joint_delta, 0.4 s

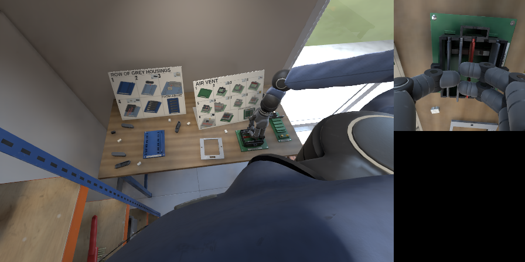R joints 78 88 -115 121 -55 -15 -43, 410 -562 908, 0 6 -100, -94 35 2, 0, tips 0 -11 159, 15 9 160, -15 9 160. Torso joints 918. Camera 114 -43 1719, 47 -24 -85, -47 -88 0

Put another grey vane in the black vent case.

R529478459505489463526500t500503498i500497498m500497499 T501
